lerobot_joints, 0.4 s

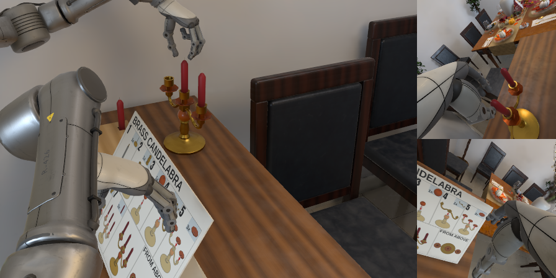R joints 67 57 -47 129 -122 98 -104, 511 -136 289, 1 0 -100, 100 0 1, 104, tips 9 -10 133, 25 112 135, 7 113 135, -11 113 131. L joints 51 62 -16 70 83 -79 -24, 738 515 303, 4 -5 -100, -85 53 -6, 32, tips 15 -27 134, 26 -75 135, 6 -75 135, -11 -43 71. Torso joints 769. Base. Camera 481 -720 806, 22 82 -53, 97 -25 2
{"right_j1.pos": 67.5, "right_j2.pos": 57.3, "right_j3.pos": -47.2, "right_j4.pos": 128.9, "right_j5.pos": -122.3, "right_j6.pos": 98.3, "right_j7.pos": -103.6, "right_grip.pos": 100, "right_thumb_x.pos": 8.8, "right_thumb_y.pos": -10.0, "right_thumb_z.pos": 133.1, "right_index_x.pos": 24.9, "right_index_y.pos": 112.2, "right_index_z.pos": 134.9, "right_middle_x.pos": 6.5, "right_middle_y.pos": 112.7, "right_middle_z.pos": 135.3, "right_ring_x.pos": -11.4, "right_ring_y.pos": 113.1, "right_ring_z.pos": 131.3, "left_j1.pos": 50.5, "left_j2.pos": 61.6, "left_j3.pos": -16.0, "left_j4.pos": 70.4, "left_j5.pos": 82.6, "left_j6.pos": -78.9, "left_j7.pos": -24.2, "left_grip.pos": 31, "left_thumb_x.pos": 14.7, "left_thumb_y.pos": -26.8, "left_thumb_z.pos": 133.6, "left_index_x.pos": 26.0, "left_index_y.pos": -74.7, "left_index_z.pos": 135.3, "left_middle_x.pos": 6.4, "left_middle_y.pos": -75.0, "left_middle_z.pos": 135.1, "left_ring_x.pos": -10.6, "left_ring_y.pos": -43.2, "left_ring_z.pos": 71.2, "t1.pos": 769.0, "forward.pos": 0.0, "left.pos": 0.0, "turn_left.pos": 0.0}

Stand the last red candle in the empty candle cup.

{"right_j1.pos": 67.4, "right_j2.pos": 57.3, "right_j3.pos": -47.2, "right_j4.pos": 128.9, "right_j5.pos": -122.4, "right_j6.pos": 98.2, "right_j7.pos": -103.7, "right_grip.pos": 100, "right_thumb_x.pos": 8.8, "right_thumb_y.pos": -9.9, "right_thumb_z.pos": 133.1, "right_index_x.pos": 24.9, "right_index_y.pos": 112.2, "right_index_z.pos": 134.9, "right_middle_x.pos": 6.5, "right_middle_y.pos": 112.7, "right_middle_z.pos": 135.4, "right_ring_x.pos": -11.4, "right_ring_y.pos": 113.0, "right_ring_z.pos": 131.4, "left_j1.pos": 49.9, "left_j2.pos": 59.6, "left_j3.pos": -12.5, "left_j4.pos": 70.3, "left_j5.pos": 79.7, "left_j6.pos": -81.1, "left_j7.pos": -24.6, "left_grip.pos": 31, "left_thumb_x.pos": 14.7, "left_thumb_y.pos": -27.0, "left_thumb_z.pos": 133.7, "left_index_x.pos": 25.9, "left_index_y.pos": -74.0, "left_index_z.pos": 135.2, "left_middle_x.pos": 6.8, "left_middle_y.pos": -74.3, "left_middle_z.pos": 135.1, "left_ring_x.pos": -10.6, "left_ring_y.pos": -43.6, "left_ring_z.pos": 70.4, "t1.pos": 769.5, "forward.pos": 0.0, "left.pos": 0.0, "turn_left.pos": 0.0}
